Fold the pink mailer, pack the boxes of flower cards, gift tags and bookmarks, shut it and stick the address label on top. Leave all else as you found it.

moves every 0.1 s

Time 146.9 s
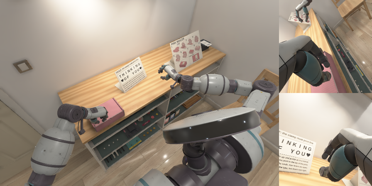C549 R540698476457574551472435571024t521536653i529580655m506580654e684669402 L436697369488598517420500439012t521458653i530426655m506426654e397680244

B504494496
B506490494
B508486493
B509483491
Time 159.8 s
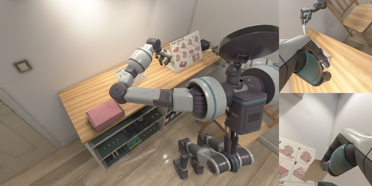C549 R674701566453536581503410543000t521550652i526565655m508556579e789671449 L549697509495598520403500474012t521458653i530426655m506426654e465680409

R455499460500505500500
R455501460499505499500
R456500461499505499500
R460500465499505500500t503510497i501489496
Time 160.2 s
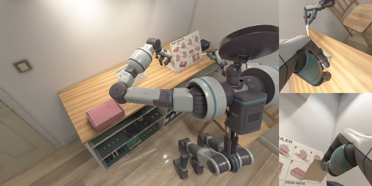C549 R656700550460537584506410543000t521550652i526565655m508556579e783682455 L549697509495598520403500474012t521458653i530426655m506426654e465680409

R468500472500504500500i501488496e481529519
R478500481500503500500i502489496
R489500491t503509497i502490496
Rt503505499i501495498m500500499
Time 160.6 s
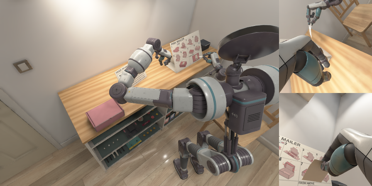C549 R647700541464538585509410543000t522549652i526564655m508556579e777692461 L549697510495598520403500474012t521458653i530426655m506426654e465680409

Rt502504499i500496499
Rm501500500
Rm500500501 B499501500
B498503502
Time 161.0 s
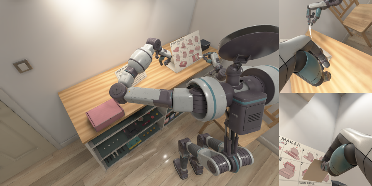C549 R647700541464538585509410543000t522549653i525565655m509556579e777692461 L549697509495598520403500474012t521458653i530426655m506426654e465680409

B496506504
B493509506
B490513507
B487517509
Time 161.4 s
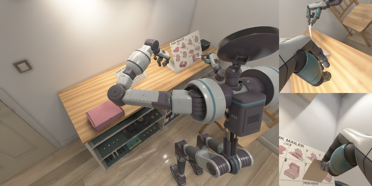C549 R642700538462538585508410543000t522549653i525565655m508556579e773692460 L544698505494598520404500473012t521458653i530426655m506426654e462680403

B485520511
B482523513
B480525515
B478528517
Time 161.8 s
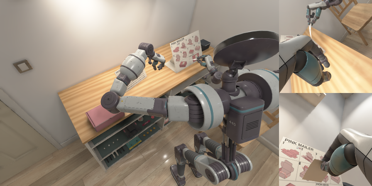C549 R629700529459538583506410544000t522549653i525565655m508556579e763692455 L532698492494598520405500469012t521458653i530426655m506426654e454680388

B476531518
B474533519
B473535520
B471536522
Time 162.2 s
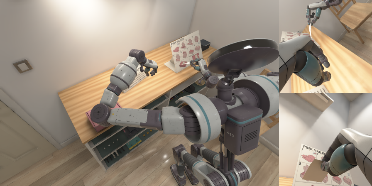C549 R610700514455538581504410544000t522549653i525565655m508556579e748692449 L516697473493598519407500464012t521458653i530426655m506426654e443680364

B470538522
B469539523
B469540523
B468540524
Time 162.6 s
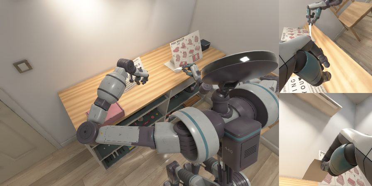C549 R588700496450538578501410544000t522549653i525565655m508556579e730692440 L497697448491598519409500458012t521458653i530426655m506426654e432680335

B468540524
B468540524
B469540523
B470539522
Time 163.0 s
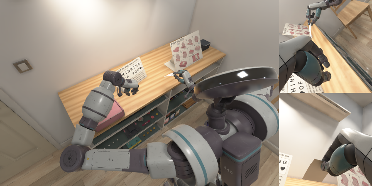C549 R567700475444537574498410544000t522549653i525565655m508556579e713692429 L480697421490598518412500452012t521458653i530426655m506426654e422680304

B471538522
B471536521
B472535520
B474533519
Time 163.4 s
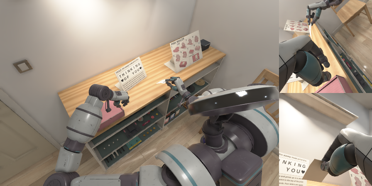C549 R549700455440538571495410544000t522549653i525565655m508556579e698692418 L465698396489598518415500447012t521458653i530426655m506426654e415680275

B476531518
B478528517
B481525515
B483522513
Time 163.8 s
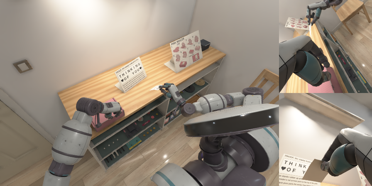C549 R536700439437538568493410543000t522549653i525565655m508556579e686692409 L455697376488598517418500442012t521458653i530426655m506426654e411680253

B485519511
B488516509
B490513508
B493510506
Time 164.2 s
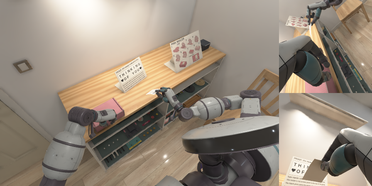C549 R529700429435537566492410543000t522549653i525565655m508556579e680692403 L450697364488598517420500440012t521458653i530426655m506426654e409680239

B496506503
hold
hold
hold
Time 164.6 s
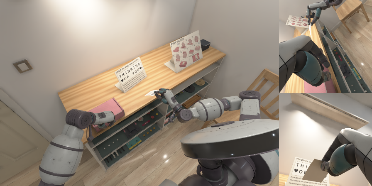C549 R527700427434538565492410543000t522549653i525565655m508556579e678692402 L448697361488598517420500440012t521458653i530426655m506426654e408680237

hold
hold
hold
hold
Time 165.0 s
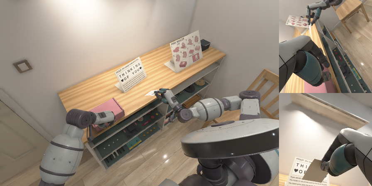C549 R527700427434538565492410543000t522549653i525565655m508556579e678692402 L448697361488598517420500440012t521458653i530426655m506426654e408680237

hold
R488500498500501500500 L490501509
R473499494500502501500 L479503519
R458500492500502501500t503505499i500494498 L468505529
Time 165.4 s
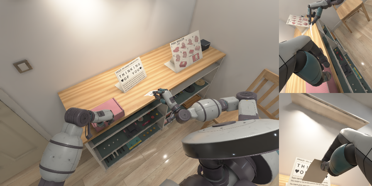C549 R523700426435537566493410543000t522549653i525565655m508556579e673697404 L445698365488598517420500440012t521458653i530426655m506426654e408681240

R450500491500503501500t503504499 L461507535
R447500490500503501500i501495498e435541512 L459506538e500502532
R447499489500503501500e433536509 L459506538
R447498488501503501500e432532505 L462507540499500499500
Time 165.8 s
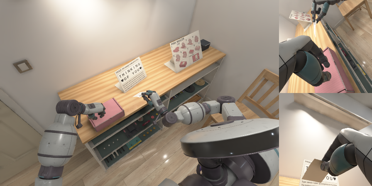C549 R502700423437537569496410544000t522549653i525565655m508556579e647714409 L428700380489598516420501440012t521458653i530426655m506426654e408682253

R447498488501504502500t503505498i501494498e432529502 L466510543497500498500
R447500489500503502500e433525498 L472515546495499496500
R447500489500503501500t503504499i501495499e435520496 L477517547494499495500
R448500488500503501500t503505499i501494498e437517493 L484515540495500495500
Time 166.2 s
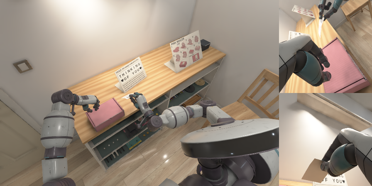C549 R480700418441535572500410544000t522549652i525565655m508556579e619725408 L416706398496599509420502440012t521458653i530426655m506426654e412683275

R448500487500503501500t503507498i501493497e438514491 L490510529496500497500
R449503484t502506498i500495498e442512488 L496506514
R450506482500501501500t503507498i501494498m500500499e445510486 L499501504
R451508481t502508498i501492497e449508485
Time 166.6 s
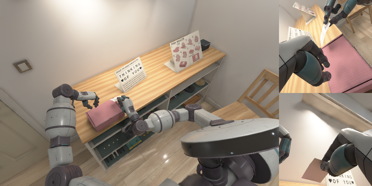C549 R458701412443535574503410544000t522549652i525565655m508556579e594730403 L414709406499600505420502440012t521458653i530426655m506426654e415682285

R454508482t503509497i502490496e454506484
R464508486500500500500t502508498i501492497e464504486 L500500500500500500500
R475507489t503509497i502490497e476502490 L500500501
R487504494t503510497i502489496
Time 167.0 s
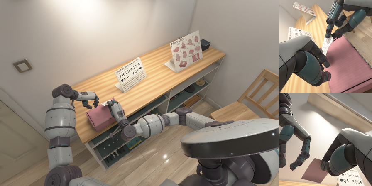C549 R443704406443534575503410544000t522549653i525565655m508556578e578732397 L414709405499600505420502440012t521458653i530426655m506426654e415682285

Rt502506498i501493497
Rt502504499i500495498
Rm500500501
hold
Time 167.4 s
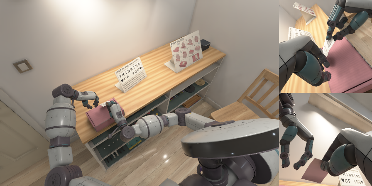C549 R442704405443534575503410544000t522549653i525565655m508556579e577732397 L414709405499600506420502440012t521458653i530426655m506426654e415682285

hold
R498506498502498497500
R496512496504497494500
R496516497504497495500
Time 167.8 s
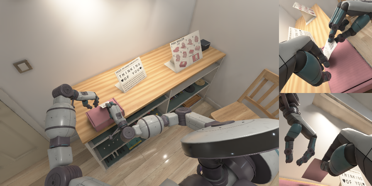C549 R441708404443535574498409541000t522549653i525565655m508556579e578732397 L414709405499600506420502440012t521458653i530426655m506426654e415682285

R498515497
R501515496500499499500
R503512495499500498500 L501500501
R505512495498500498500e503503499 L509501507
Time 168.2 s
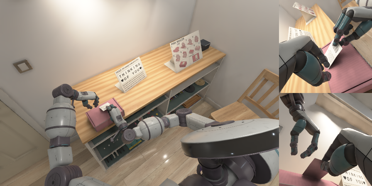C549 R441713402443536574495409541000t522549653i525565655m508556579e580734396 L414709406499600506420502440012t521458653i530426655m506426654e415682285

R505511495497500499500 L518502514
R504512496498500499500 L528504522
R503511496498500498500 L533505525
R503510496498500498500 L529511521
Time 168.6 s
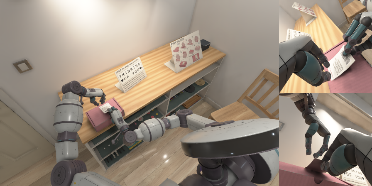C549 R443718400444539573493410543000t522549653i525565655m508556579e581735395 L426711415499600505420502440012t521458653i530426655m506426654e417684292

R502508497 L521516514
R501506498 L511521507
L504523502
L500520500e501507496
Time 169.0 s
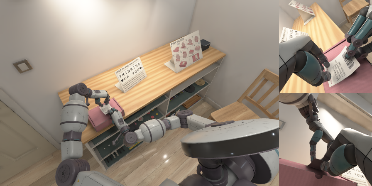C549 R443720400444540572493411544000t522549653i525565655m508556579e582736395 L430719417499600505420502440012t521458653i530426655m506426654e420688294

L500515500
L500511500
L500511499
L500508500
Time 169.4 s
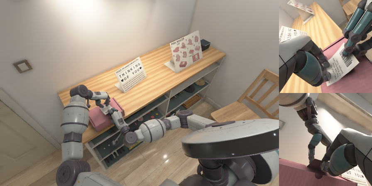C549 R443720400444540572493410544000t522549653i525565655m508556579e582736395 L430722417498600506420502440012t521458653i530426655m506426654e420689293

Rt502505498
Rt502507498i501493498
Rt502505499i501495499 Lt501500501
Rt501504499i501496499
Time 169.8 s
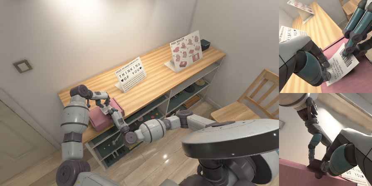C549 R443720400444540572493410544000t522549653i525565655m508556579e582736395 L430722417498600505420502440012t521458653i530426654m506426654e420689294

Rt500501499i500499499 Lt501501501
Rt500500499i500501500
Rt500499500
Ri500501500
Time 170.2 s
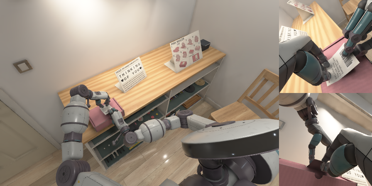C549 R443720400444540572493410544000t522547653i525566655m508556579e582736395 L430722417498600505420502440011t521458653i530426654m506426654e420689294

Rt500499500i499501500
Rt500497500i499504500
Rt500492500i499509500m500499504
Rt500488500i498512500m500500503 Lt501502501
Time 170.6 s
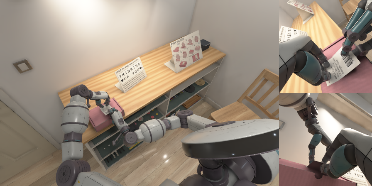C549 R443720400444540572493410544001t521542653i524572655m508555581e582736395 L430722417498600505420502440012t521458653i530426654m506426654e420689294

Rt500488500i499508500m500499508
Rt501491500m500500506
Rt500492501i500501500m500501505
Rt500492501m500500503
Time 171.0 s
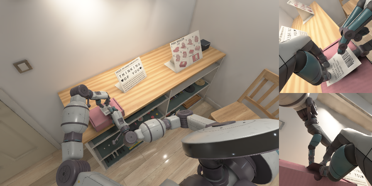C549 R443719400444540572493411544009t522537652i523578655m509555588e582736395 L430722417498600505420502440012t521458654i530426654m506426654e420689294

Rm500500503
Rt500492501
Rm500500502
Rt500491502m500500502
Lt501502500
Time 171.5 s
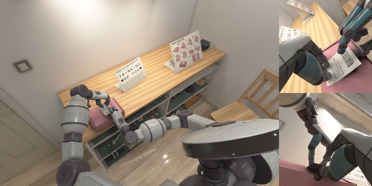C549 R443719400444540572493411544010t521536653i523578655m509555592e582736395 L430722417498600505420502440012t521458654i530426654m506426654e420689294

R500504498500500499500
R505504492504499497500
R510505484508497494500t500492501e511497507
R515506479511495493500e515495510
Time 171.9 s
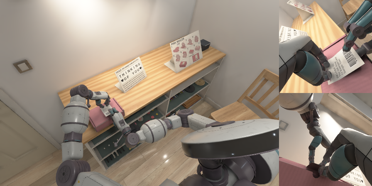C549 R446719395444538573487408538010t523536653i523578655m509555592e584735396 L430722417498600505420502440011t524457653i530426654m506426654e420689294

R516507480511495493500t498492501e516495509 Lt497503501
R510514488508497494500t497492501
R504521495505498496500 Lt498504501
R498522501t499503500 Lt497504501
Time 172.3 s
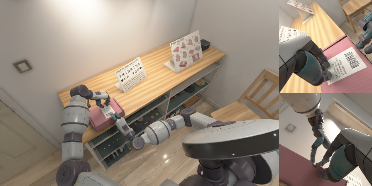C549 R450725391443534575479406527017t521529654i523578655m509555592e589735398 L430722417498600505420502440011t523457653i530426654m506426654e420689294

R496517504t501508499
R497510504
Lt496504501
Rt500502500
R499501501 Lt495504501
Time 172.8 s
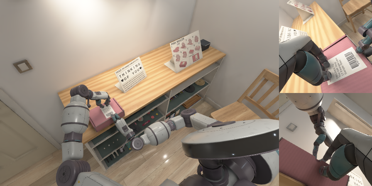C549 R449728392443534575479406527009t522537653i523578655m509555592e590736397 L430722417498600505420502440011t523458653i530426654m506426654e420689294

hold
Lt495505501
R499502502
R498502502
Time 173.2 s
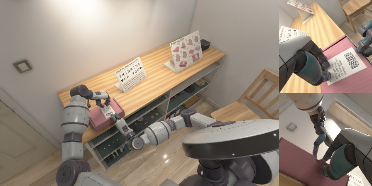C549 R449728392443534575479406527008t522538653i523578655m509555592e590736397 L430722417498600505420502440012t521458653i530426654m506426654e420689294

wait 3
L498509501
L498511501t498505501
hold
L497512502
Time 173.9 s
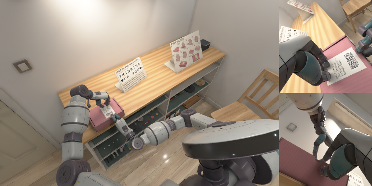C549 R449728392443534575479406527008t522538653i523578655m509555592e589736397 L430722417498600505420502440012t520458653i530426654m506426654e420689294

R499502502 L496512504
L495512505
L495512505
L496512504
